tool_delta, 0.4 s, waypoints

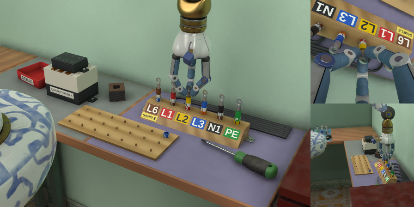R 85 439 870, 0 100 0, -77 0 63, 7, tips 0 -11 147, 11 6 147, -10 6 147. Base. Camera 1243, 0 48 88, 100 -1 0

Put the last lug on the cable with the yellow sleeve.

R501500500500500500505t500498500i502501500m498501500 B500500500
